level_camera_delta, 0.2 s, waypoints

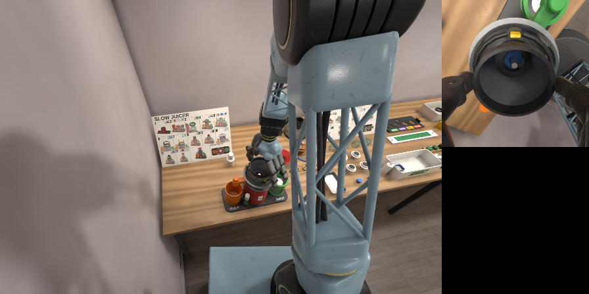R 175 718 505, 1 100 -3, 67 -3 -75, 95, tips 0 -61 176, 30 102 174, 0 57 178, -30 94 176. Base. Camera 985, 0 76 65, 100 0 0

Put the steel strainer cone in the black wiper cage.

R500509500500500500486t500514500i500506495m500480499r500500500 B500500500
